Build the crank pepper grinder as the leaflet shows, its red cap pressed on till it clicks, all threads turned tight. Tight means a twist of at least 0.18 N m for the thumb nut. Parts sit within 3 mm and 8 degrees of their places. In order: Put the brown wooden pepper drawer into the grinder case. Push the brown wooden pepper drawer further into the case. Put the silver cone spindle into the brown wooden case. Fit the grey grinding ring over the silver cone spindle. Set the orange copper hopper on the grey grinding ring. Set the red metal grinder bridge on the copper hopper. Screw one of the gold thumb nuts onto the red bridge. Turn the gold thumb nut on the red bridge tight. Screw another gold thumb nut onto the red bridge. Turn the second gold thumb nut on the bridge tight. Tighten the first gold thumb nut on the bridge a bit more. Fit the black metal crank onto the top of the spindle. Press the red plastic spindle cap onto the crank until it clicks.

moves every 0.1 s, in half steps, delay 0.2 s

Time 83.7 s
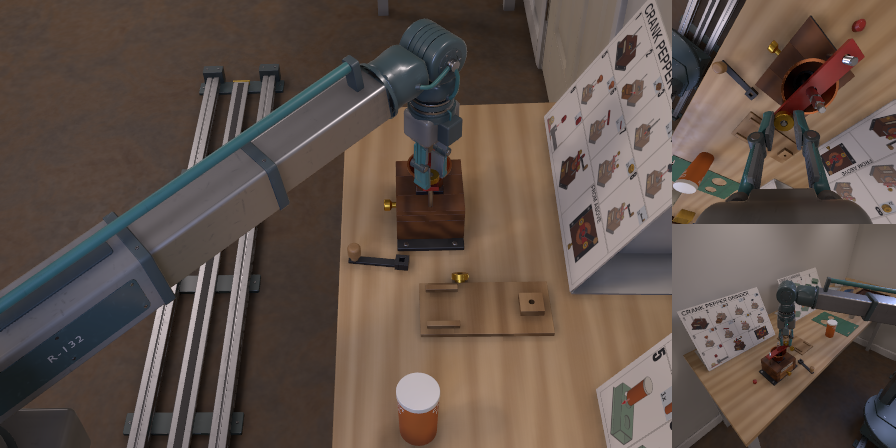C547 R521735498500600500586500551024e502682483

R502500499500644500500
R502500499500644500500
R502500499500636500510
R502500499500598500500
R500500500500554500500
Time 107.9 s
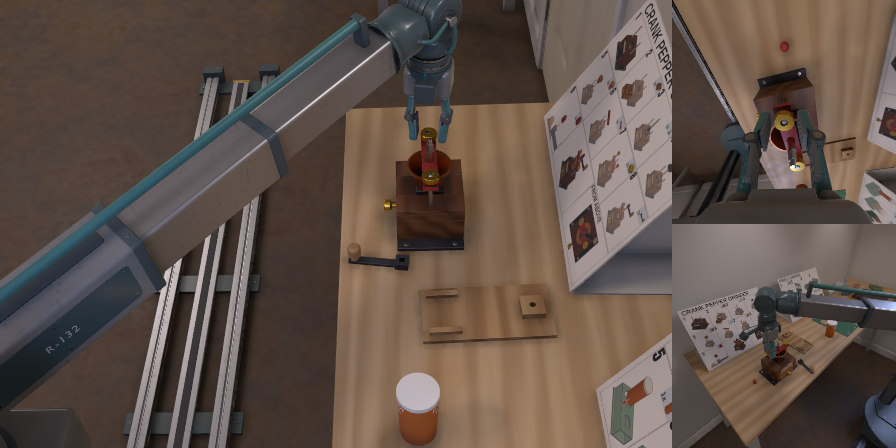C547 R522734522500600500600500496034e504681505

R500500500500356500500
R500500500500356500500
R500500500500356500500
R500500500500356500500
R500500500500356500500
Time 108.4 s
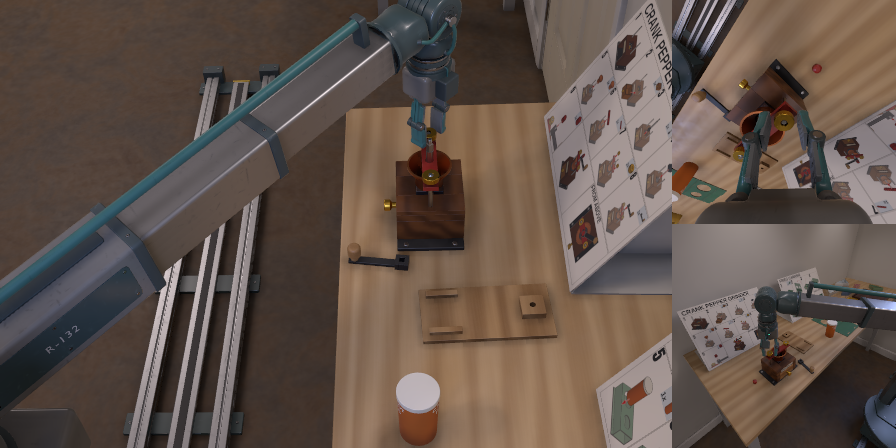C547 R522734522500600500555500584034e504681505

R500500500500358500500
R500500500500358500500
R500500500500356500500
R500500500500356500500
R500500500500356500500
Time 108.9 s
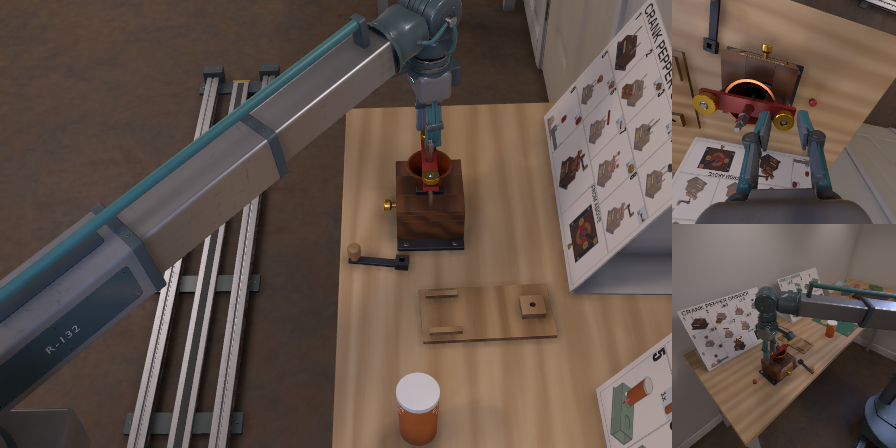C547 R522734522500600500457500590034e504681505

R500500500500356500500
R500500500500356500500
R500500500499358498500
R500500500499358498500
R500500500500356500500
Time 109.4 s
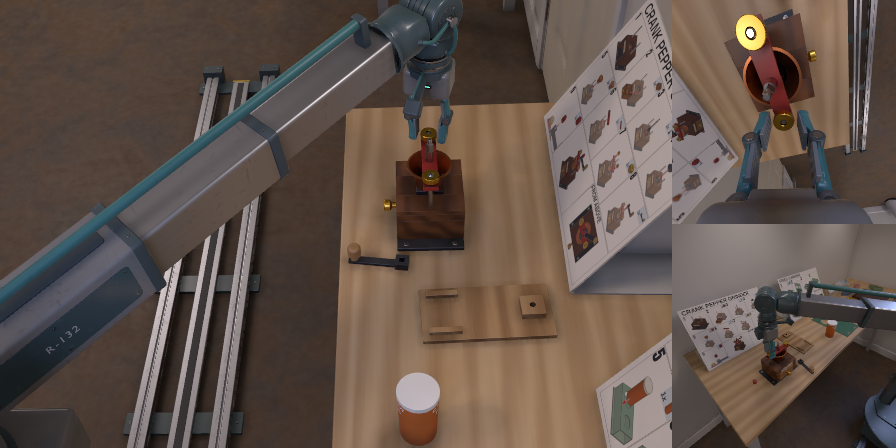C547 R522734522500600500400500509034e504681505

R500500500500356500500
R500500500500356500500
R500500500500356500500
R500500500500356500500
R500500500500356500500
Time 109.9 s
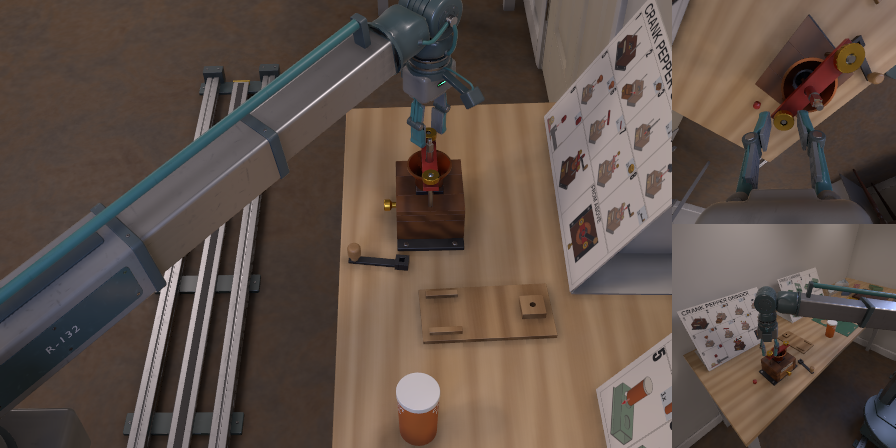C547 R522734522500600500441500419034e504681505

R500500500500358500500
R500500500500364500500
R500500500500402500500
R500500500500446500500
hold
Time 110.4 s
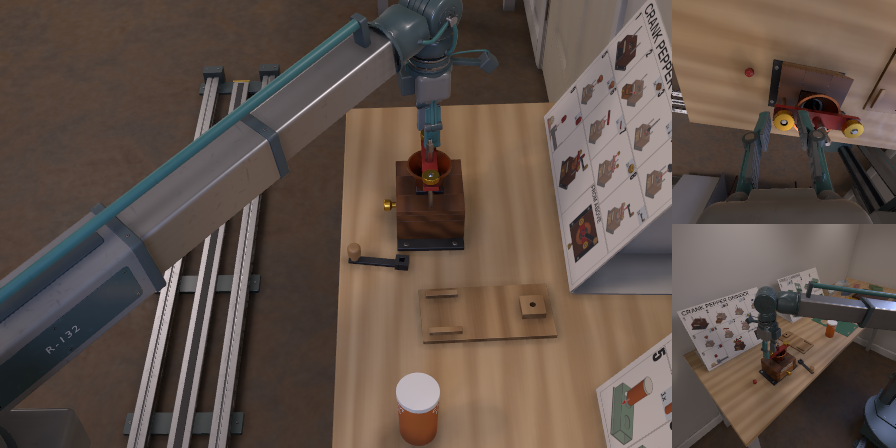C547 R522734522500600500532500405034e504681505

R500500500500494500478
hold
hold
hold
hold
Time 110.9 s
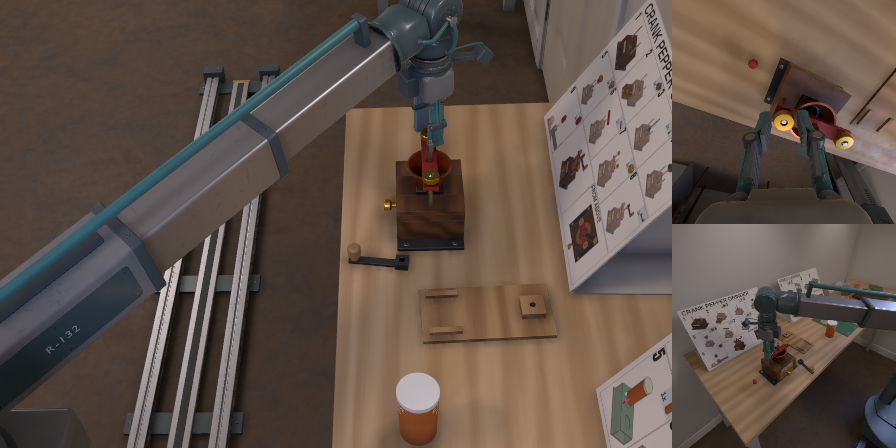C547 R522734522500600500541500409026e504681505

hold
R500500500500508500500
R500500500500546500500
R500500500500590500500
R500500500500624500500
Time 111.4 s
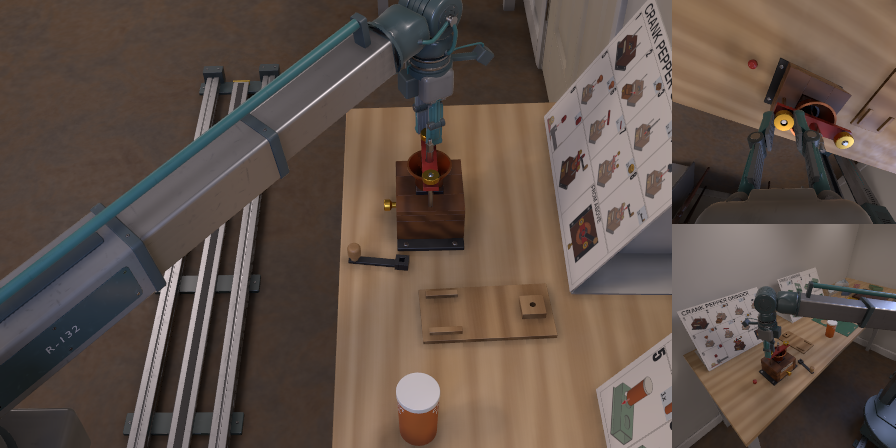C547 R522734522500600500534500406024e504681505

R500500500500638500500
R500500500500642500500
R500500500500642500500
R500500500500644500500
R500500500500644500500
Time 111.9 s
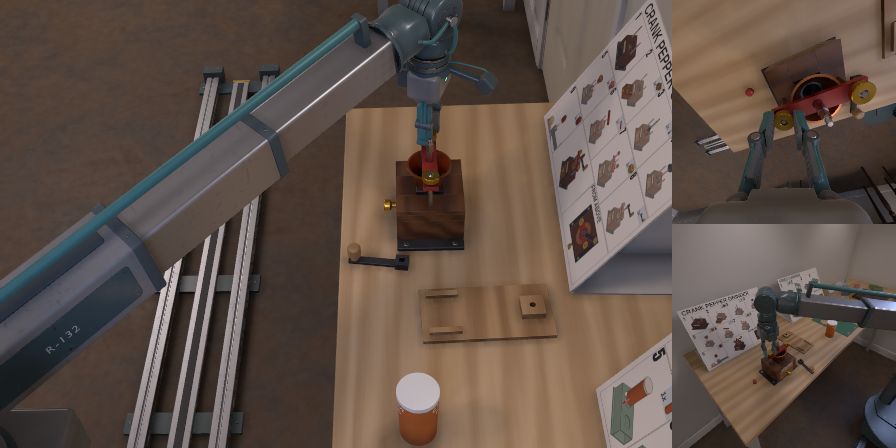C547 R522734522500600500444500417024e504681505

R500500500500644500500
R500500500500644500500
R500500500500644500500
R500500500500644500500
R500500500500642500500
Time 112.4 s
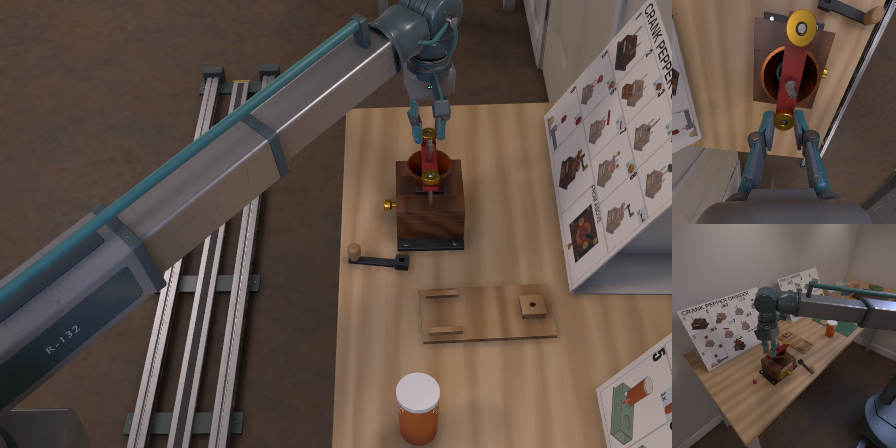C547 R522734522500600500400500505024e504681505

R500500500500642500500
R500500500500644500500
R498500501500644500500
R498500501500644500500
R498500501500644500500
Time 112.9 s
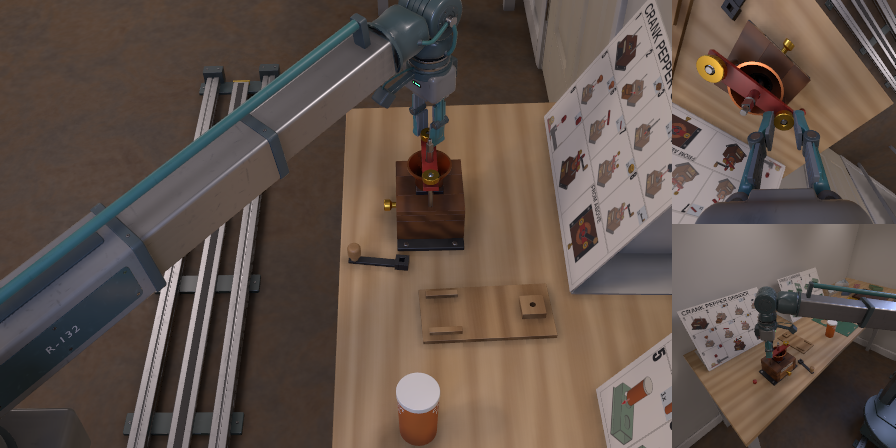C547 R522734522500600500452500588024e504681505

R500500500500644500500
R500500500500644500500
R500500500500644500500
R498500501500644500500
R498500501500644500500
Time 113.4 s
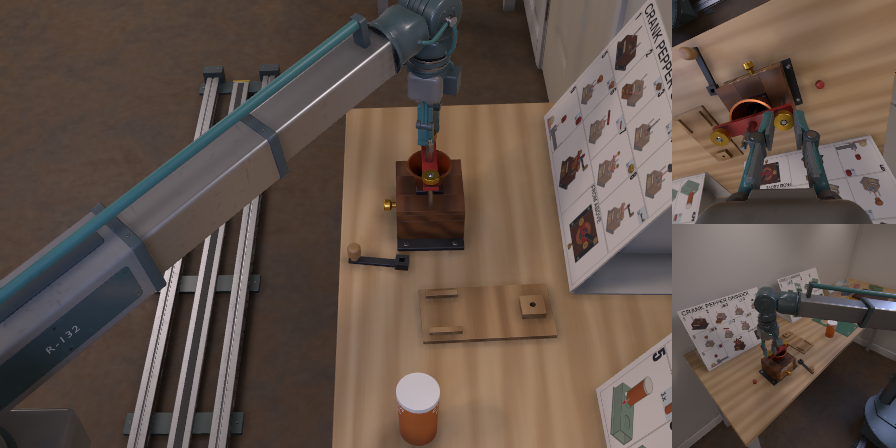C547 R522734522500600500551500586024e504681505

R498500501500644500500
R498500501500644500500
R500500500500644500500
R500500500500642500500
R500500500500636500510
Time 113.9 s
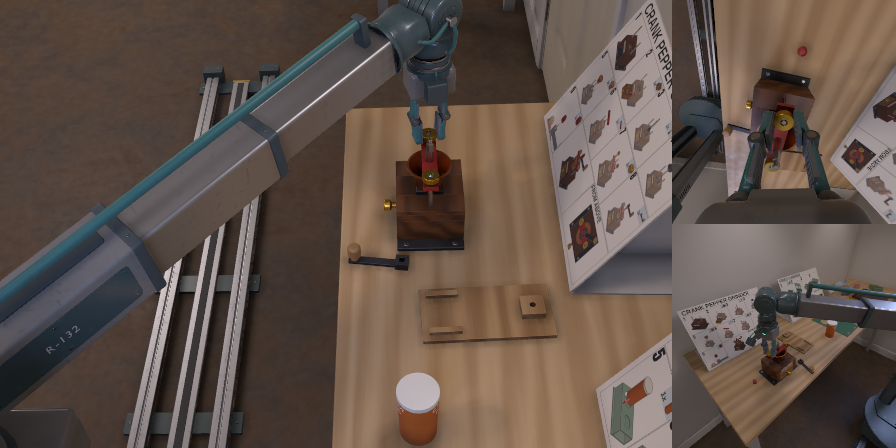C547 R522734522500600500600500500024e504681505

R498500501500598500500
hold
R498500501500520500500
hold
hold
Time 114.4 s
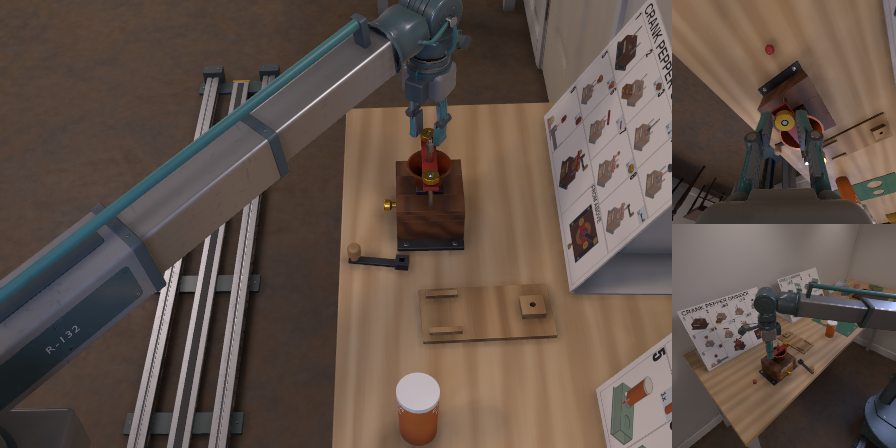C547 R522735522500600500581500442035e504681506

hold
hold
R502500499500454500500
R502500499500408500500
R500500500500374500500
R500500500500362500500
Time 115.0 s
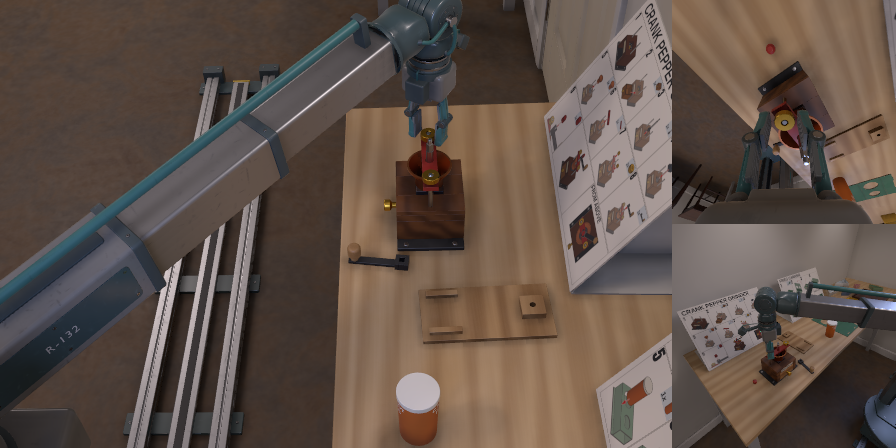C547 R522735522500600500591500459035e504681505

R500500500500358500500
R500500500500356500500
R500500500500356500500
R500500500500356500500
R500500500500358500500
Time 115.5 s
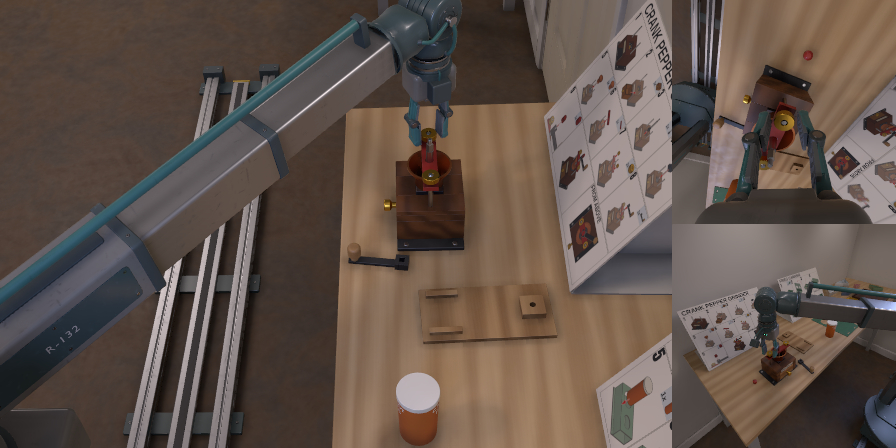C547 R522735522500600500583500555035e504681505

R500500500500358500500
R500500500500356500500
R500500500500356500500
R500500500500356500500
R500500500500356500500
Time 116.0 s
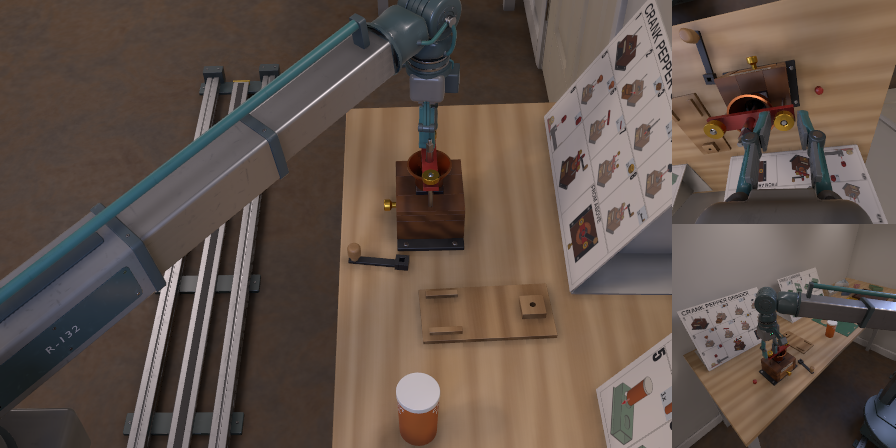C547 R522735522500600500496500600035e504681505

R500500500500356500500
R500500500500356500500
R500500500500358500500
R500500500500358500500
R500500500500358500500
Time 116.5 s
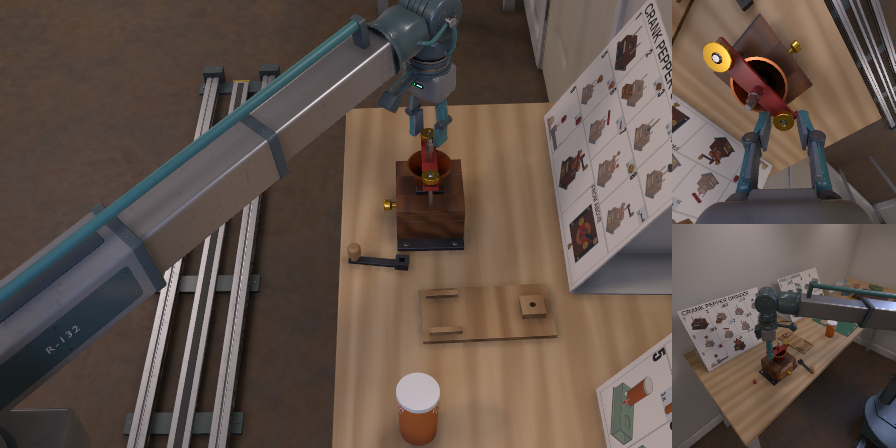C547 R522735522500600500408500539035e504681505

R500500500500356500500
R500500500500356500500
R500500500500356500500
R500500500499356498500
R500500500499356498500
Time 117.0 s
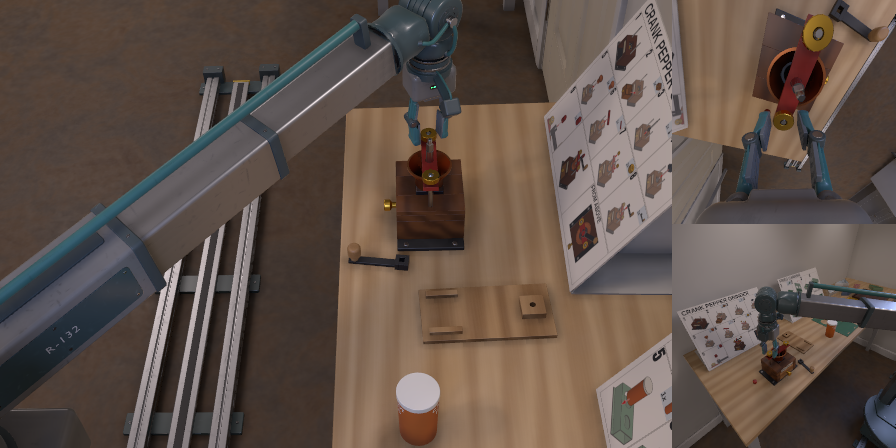C547 R522735522500600500413500450035e504681505

R500500500500356500500
R500500500500356500500
R500500500500358500500
R500500500500364500500
R500500500500402500500
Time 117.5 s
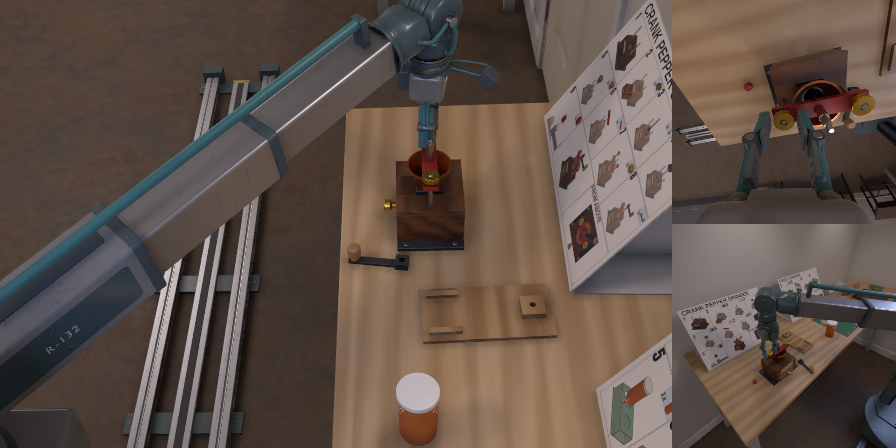C547 R522735522500600500498500400035e504681505

R500500500500446500500
hold
R500500500500494500478
hold
hold
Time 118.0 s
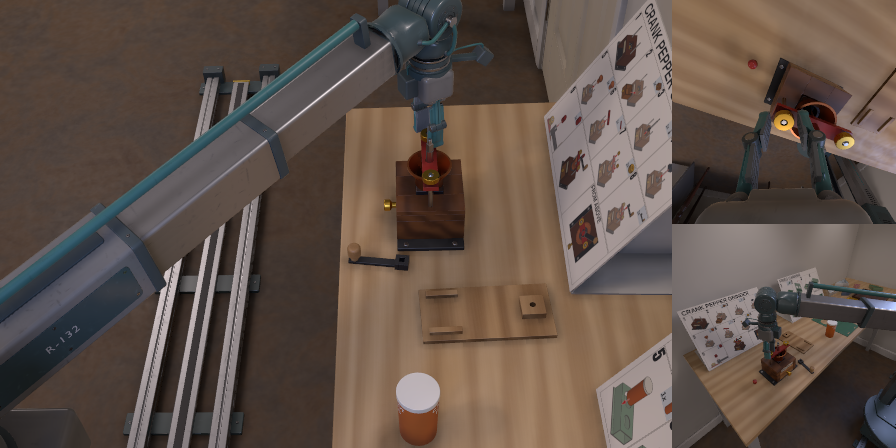C547 R522735522500600500540500409034e504681505

hold
hold
hold
R500500500500508500500
R500500500500546500500
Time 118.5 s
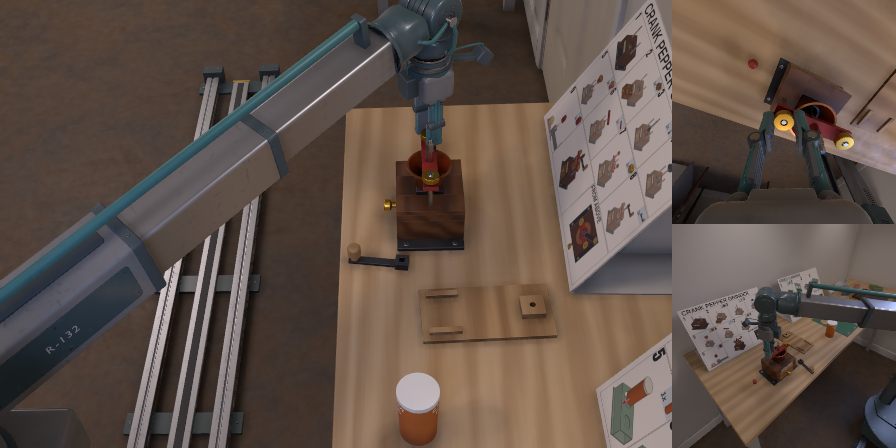C547 R522735522500600500541500409025e504681505

R500500500500590500500
R500500500500624500500
R500500500500638500500
R500500500500642500500
R500500500500642500500
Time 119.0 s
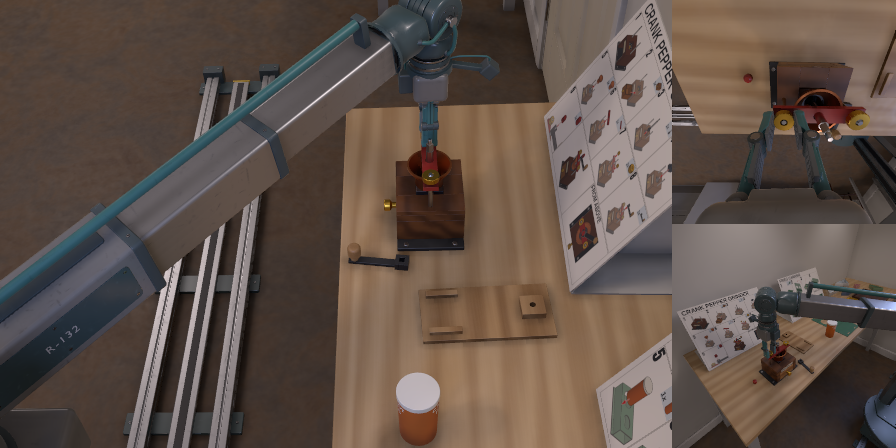C547 R522735522500600500482500402025e504681505

R500500500500642500500
R500500500500644500500
R500500500500644500500
R500500500500644500500
R500500500500644500500
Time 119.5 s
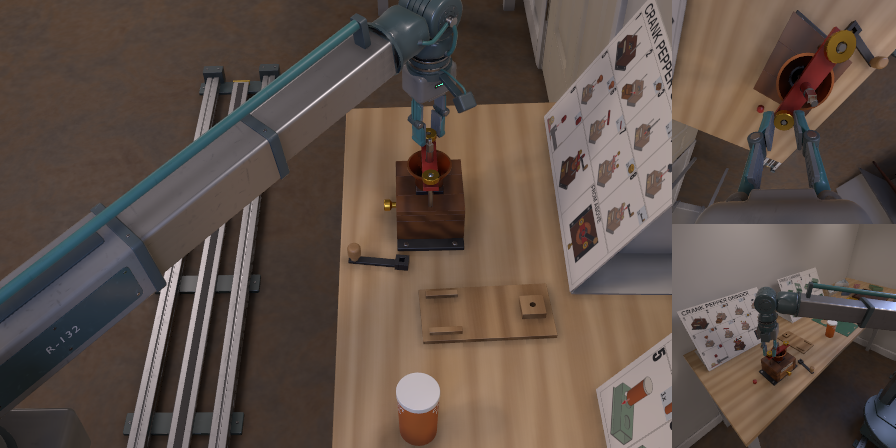C547 R522735522500600500403500474025e504681505

R500500500500644500500
R500500500500644500500
R500500500500644500500
R500500500500644500500
R500500500500644500500
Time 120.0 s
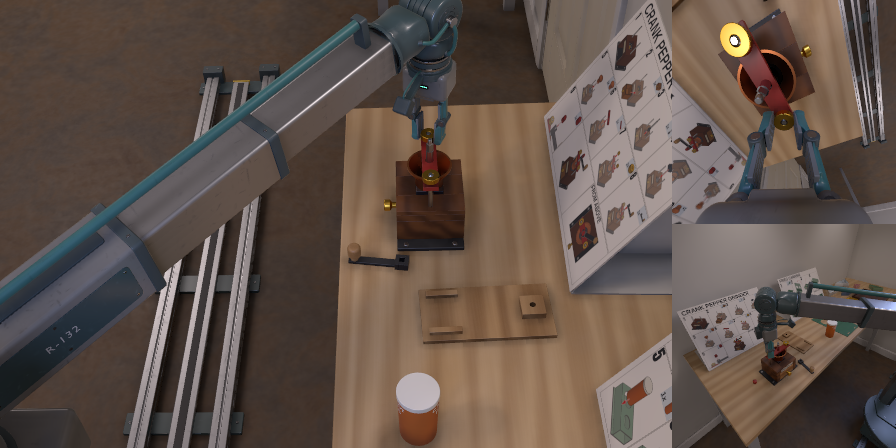C547 R522735522500600500421500562025e504681505

R498500501500644500500
R498500501500644500500
R498500501500644500500
R498500501500642500500
R498500501500642500500
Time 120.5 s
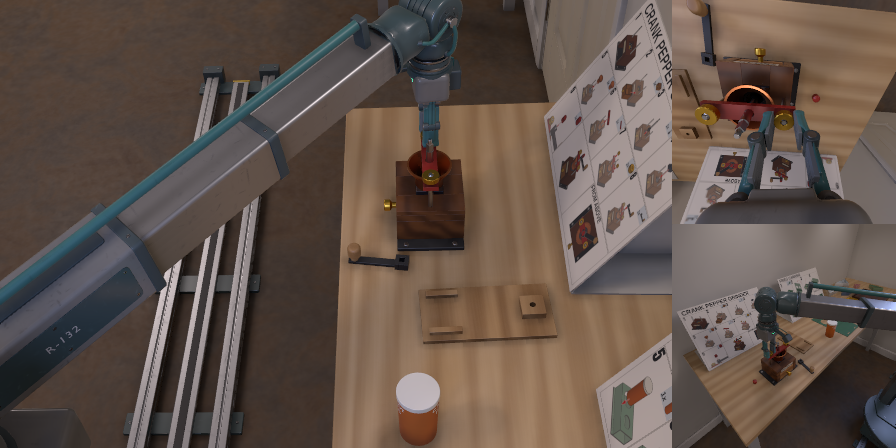C547 R522735522500600500513500599025e504681505

R498500501500644500500
R498500501500644500500
R498500501500644500500
R498500501500644500500
R498500501500644500500
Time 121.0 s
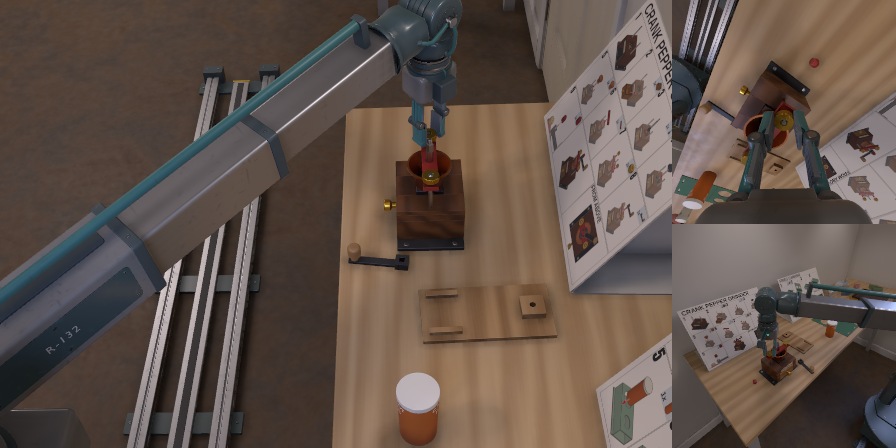C547 R522735522500600500591500541025e504681505

R498500501500644500500
R498500501500636500510
R498500501500598500500
hold
R500500500500520500500
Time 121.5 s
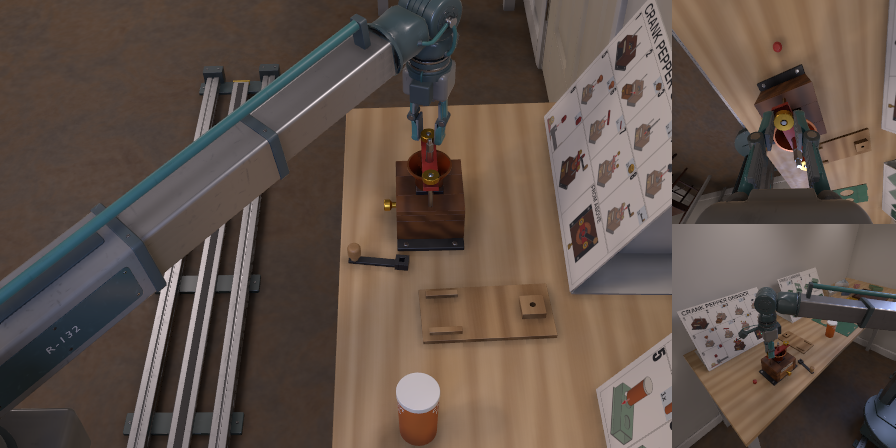C547 R522735522500600500586500448026e504681505

hold
hold
hold
hold
R500500500500454500500
R500500500500408500500
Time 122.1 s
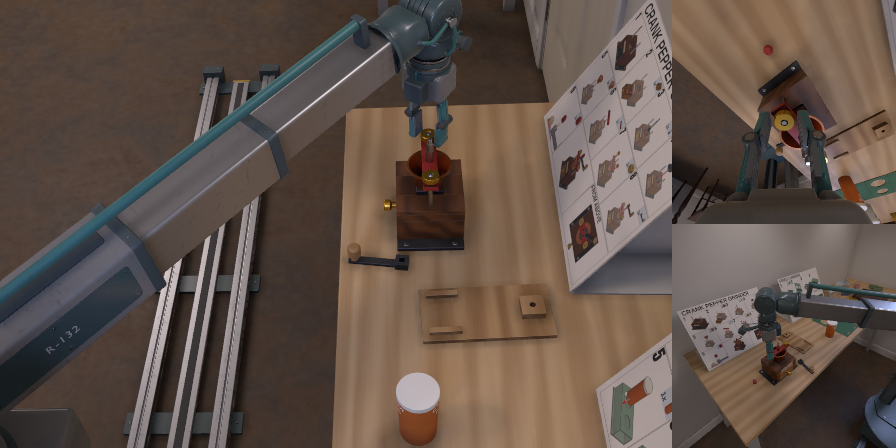C547 R522735522500600500581500441035e504681505

R500500500500374500500
R500500500500362500500
R500500500500358500500
R500500500500356500500
R500500500500356500500
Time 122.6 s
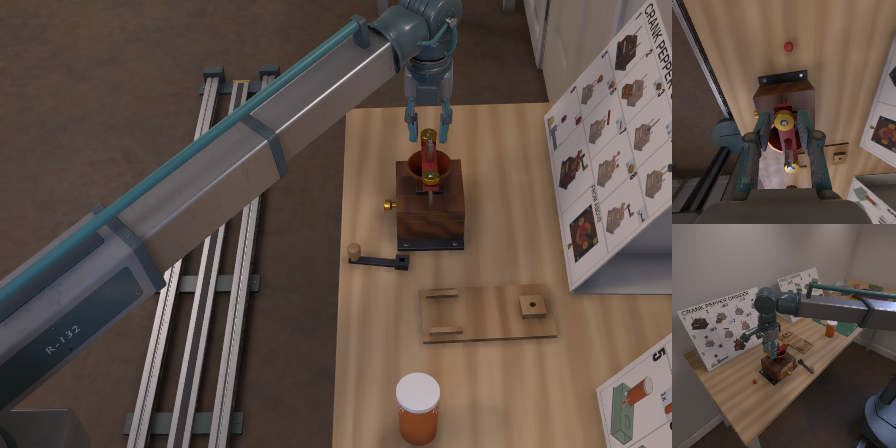C547 R522735522500600500600500507035e504681505

R500500500500356500500
R500500500500356500500
R500500500500356500500
R500500500500358500500
R500500500500358500500
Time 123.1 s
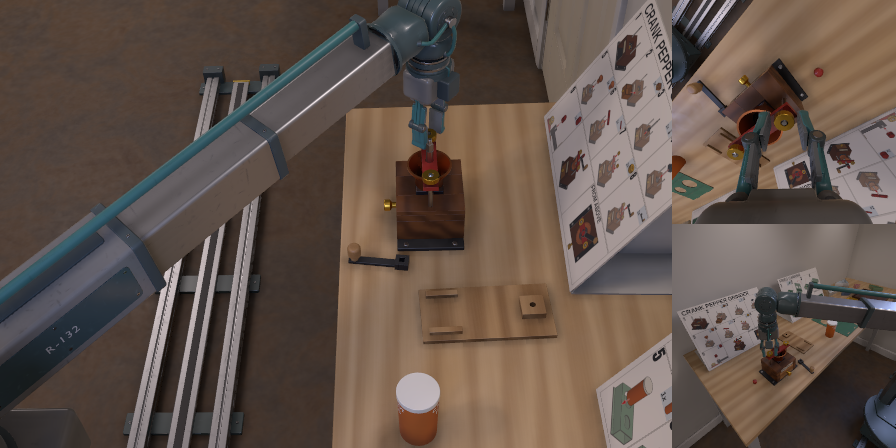C547 R522735522500600500546500589035e504681505

R500500500500358500500
R500500500500356500500
R500500500500356500500
R500500500500356500500
R500500500500356500500
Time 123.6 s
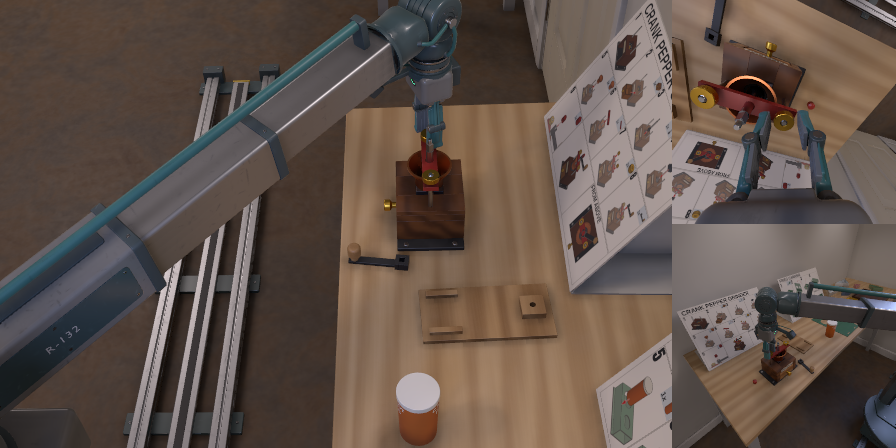C547 R522735522500600500448500585035e504681505

R500500500500356500500
R500500500499356498500
R500500500499358498500
R500500500500356500500
R500500500500356500500
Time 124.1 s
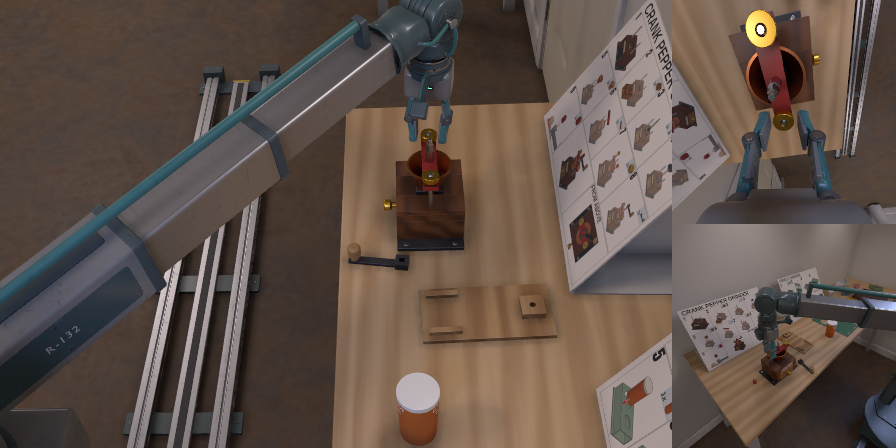C547 R522735522500600500400500499035e504681505

R500500500500356500500
R500500500500356500500
R500500500500358500500
R500500500500358500500
R500500500500358500500
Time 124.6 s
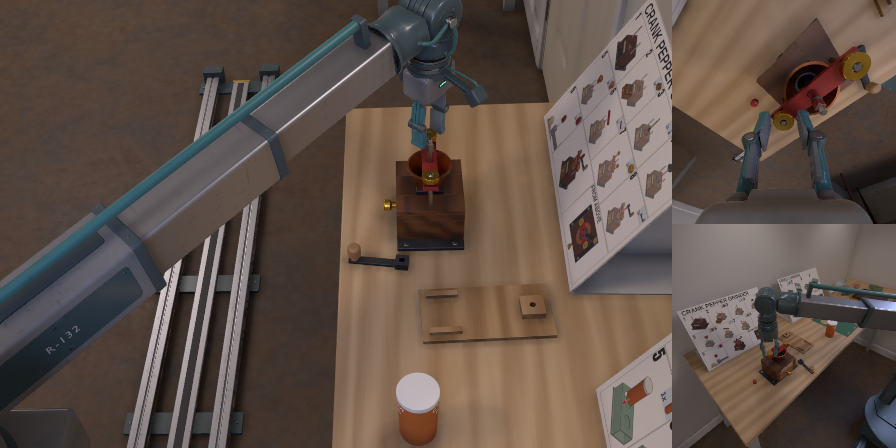C547 R522735522500600500449500414035e504681505

R500500500500364500500
R500500500500402500500
R500500500500446500500
hold
R500500500500494500478
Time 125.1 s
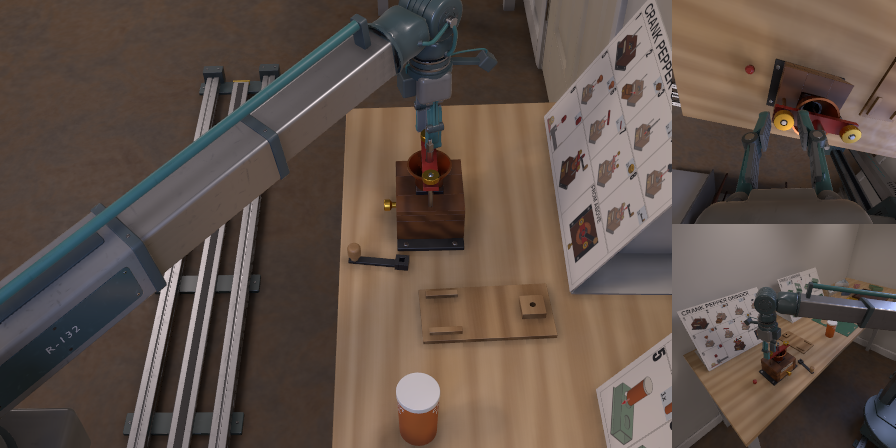C547 R522735522500600500536500407035e504681505

hold
hold
hold
hold
hold
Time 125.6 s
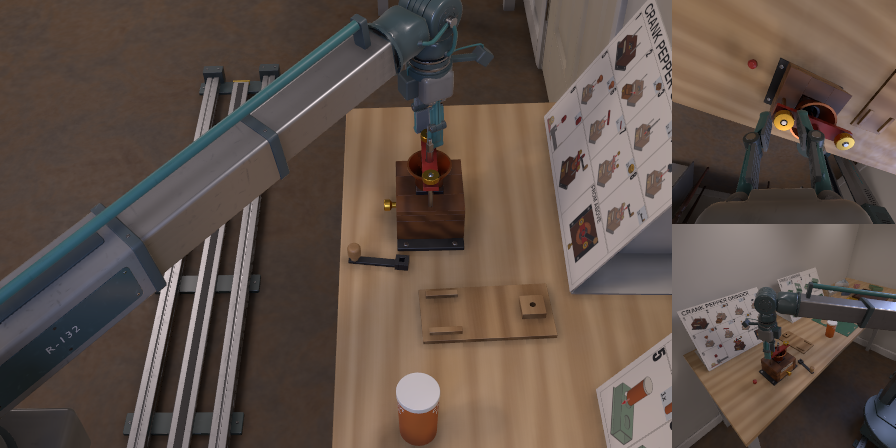C547 R522735522500600500540500409026e504681505

R500500500500508500500
R500500500500546500500
R500500500500590500500
R500500500500622500500
R500500500500636500500
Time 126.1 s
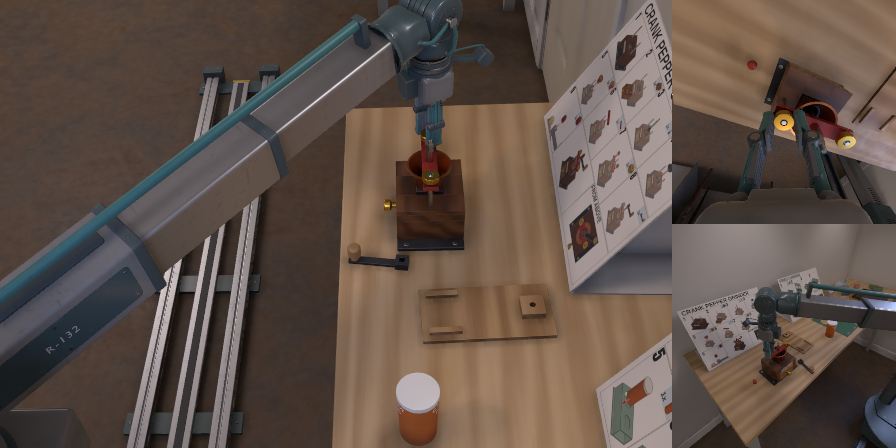C547 R522735522500600500528500404025e504681505

R500500500500642500500
R500500500500644500500
R500500500500644500500
R500500500500644500500
R500500500500644500500
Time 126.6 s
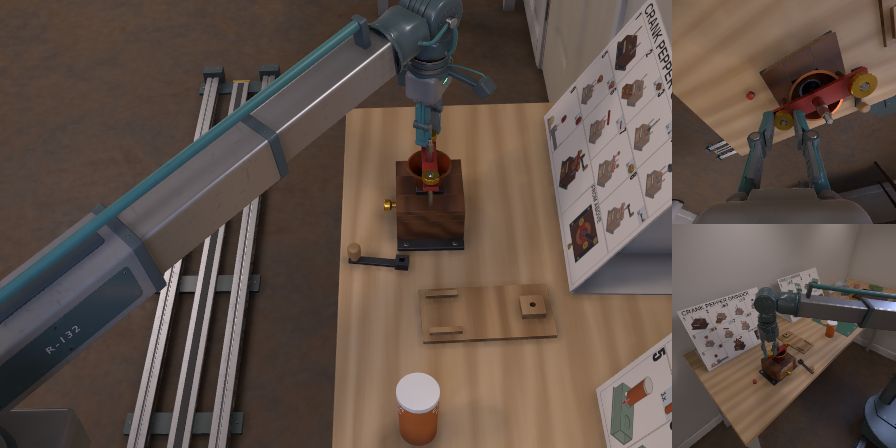C547 R522735522500600500436500423025e504681505

R500500500500644500500
R500500500500642500500
R500500500500642500500
R500500500500644500500
R500500500500644500500
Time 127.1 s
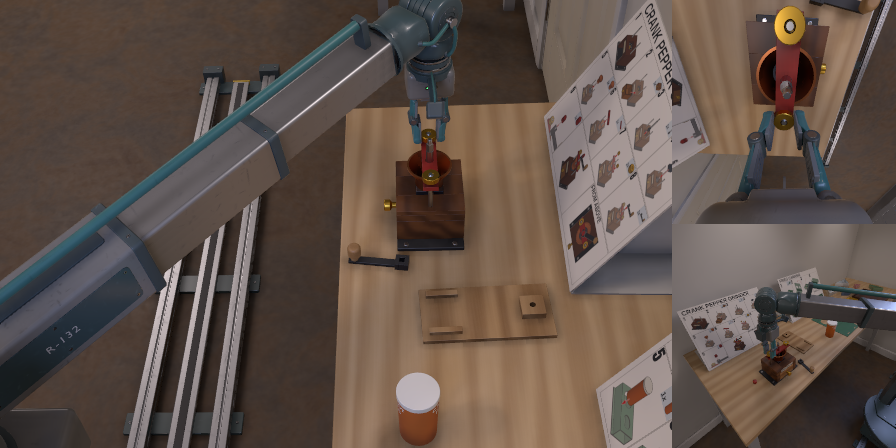C547 R522735522500600500401500515025e504681505

R500500500500644500500
R500500500500644500500
R498500501500644500500
R498500501500644500500
R498500501500644500500
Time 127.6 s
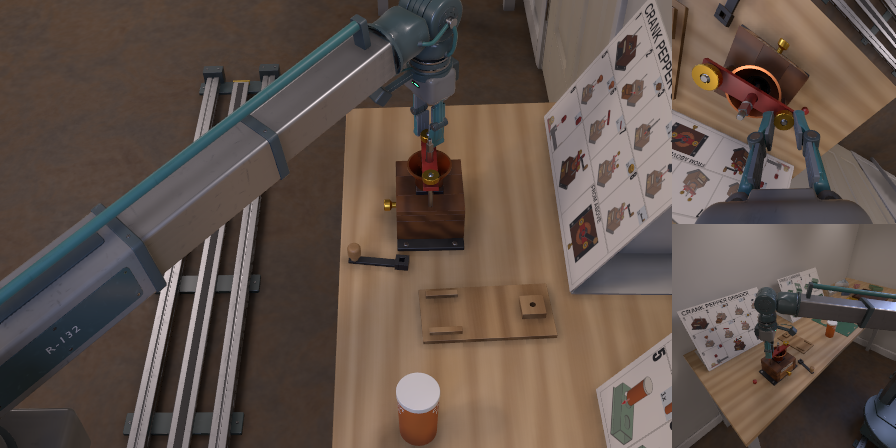C547 R522735522500600500462500592025e504681505

R498500501500644500500
R498500501500644500500
R498500501500644500500
R498500501500642500500
R498500501500642500500
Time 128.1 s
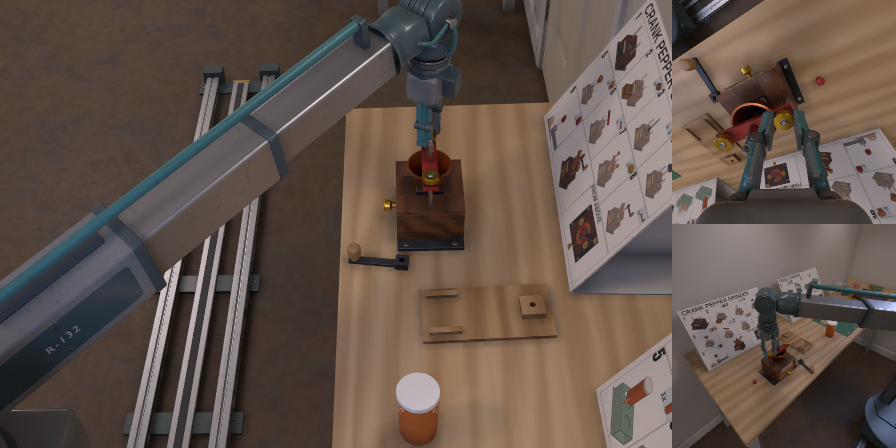C547 R522735522500600500560500580025e504681505

R498500501500644500500
R498500501500644500500
R498500501500644500500
R498500501500636500510
R498500501500598500500
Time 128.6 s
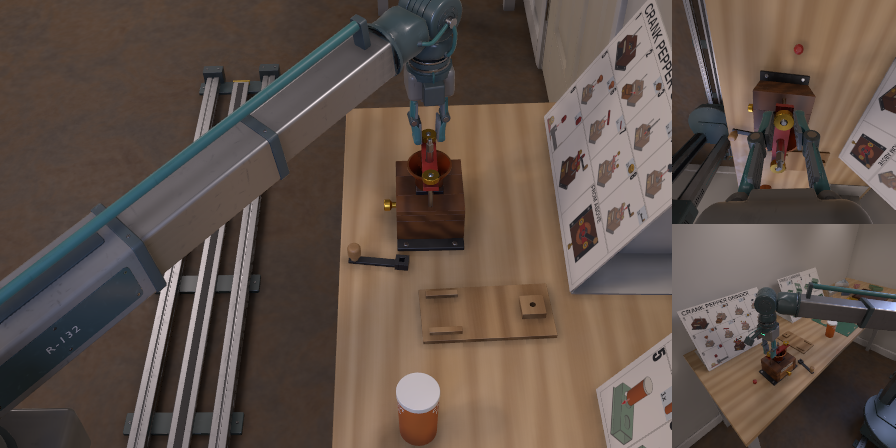C547 R522735522500600500600500491025e504681505

R498500501500554500500
hold
hold
hold
hold
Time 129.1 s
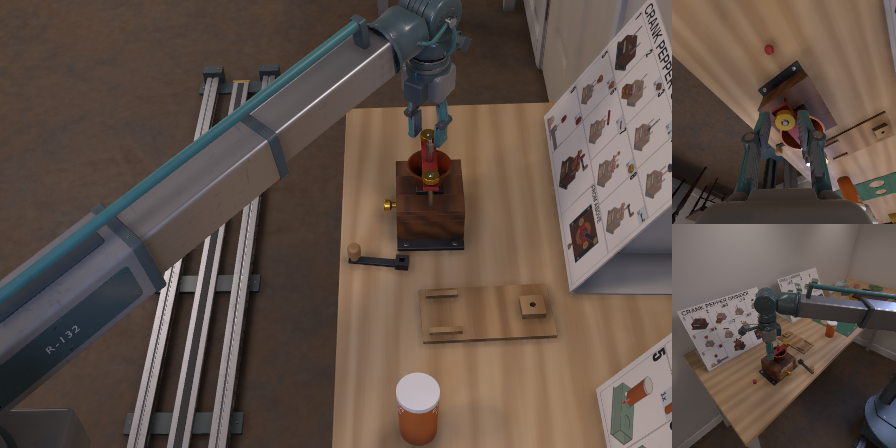C547 R522735522500600500581500441035e504681505

hold
R502500499500454500500
R502500499500408500500
R500500500500374500500
R500500500500362500500
R500500500500358500500
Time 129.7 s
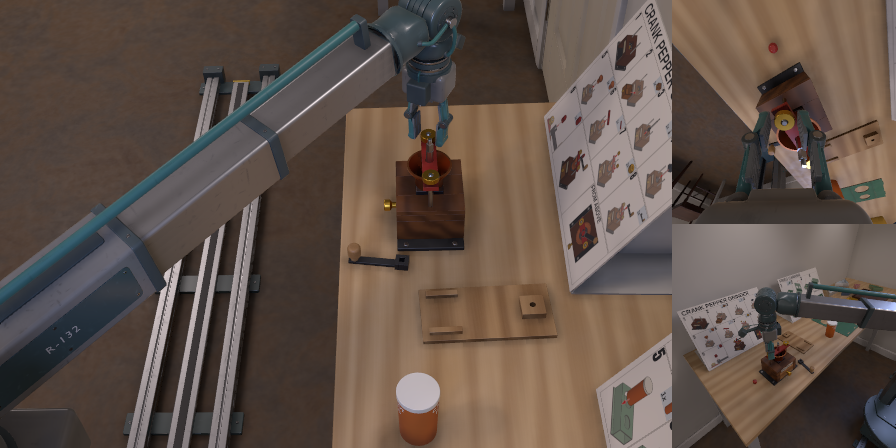C547 R522735522500600500595500467035e504681505

R500500500500356500500
R500500500500356500500
R500500500500356500500
R500500500500356500500
R500500500500356500500
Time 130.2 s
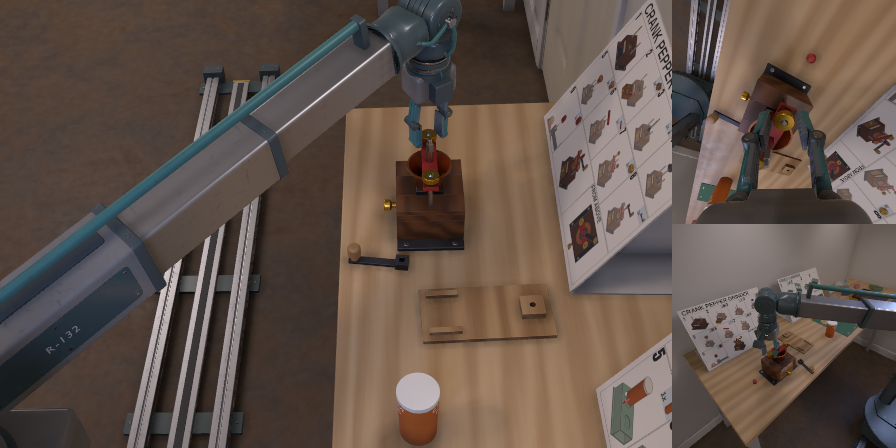C547 R522735522500600500577500563035e504681505

R500500500500358500500
R500500500500358500500
R500500500500358500500
R500500500500356500500
R500500500500356500500
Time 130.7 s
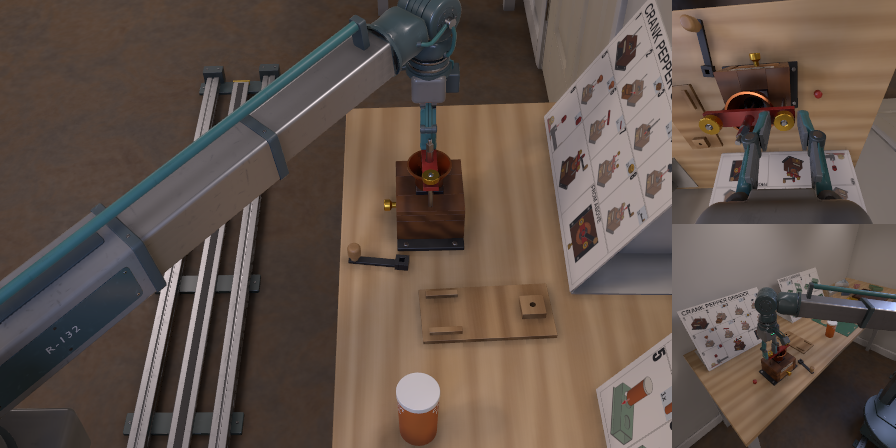C547 R522735522500600500486500599035e504681505

R500500500500356500500
R500500500500356500500
R500500500500356500500
R500500500500356500500
R500500500499358498500
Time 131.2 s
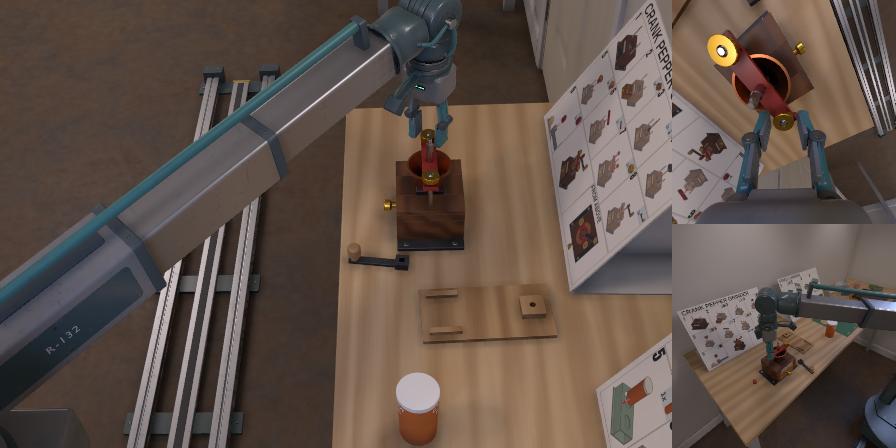C547 R522735522500600501408500539035e504681505

R500500500499358498500
R500500500500356500500
R500500500500356500500
R500500500500356500500
R500500500500356500500
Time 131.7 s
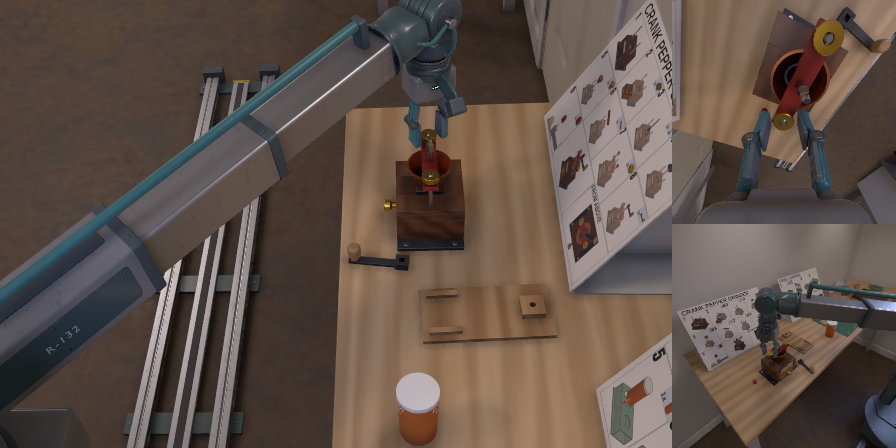C547 R522735522500600500419500441035e504681505

R500500500500356500500
R500500500500356500500
R500500500500364500500
R500500500500402500500
hold
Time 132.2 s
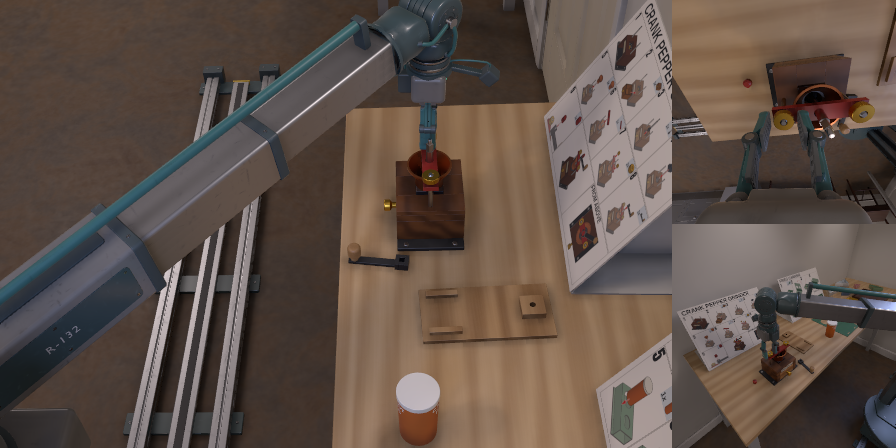C547 R522735522500600500509500400035e504681505

hold
R500500500500494500478
hold
hold
hold
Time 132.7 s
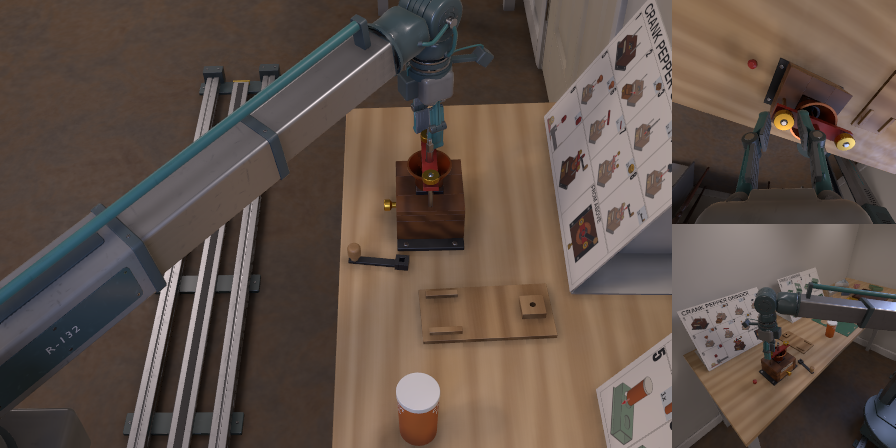C547 R522735522500600500541500409035e504681505

hold
hold
R500500500500508500500
R500500500500546500500
R500500500500590500500
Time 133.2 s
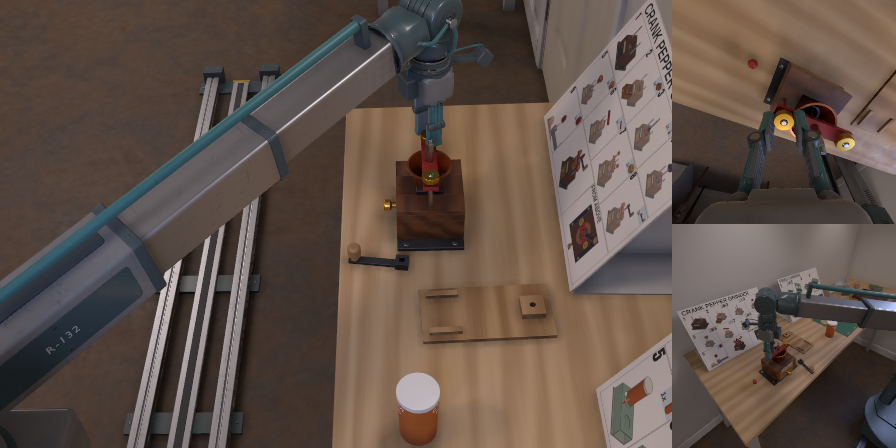C547 R522735522500600500541500409025e504681505

R500502500500622500500
R500502500500636500500
R500502500500640500500
R500500500500642500500
R500500500500642500500
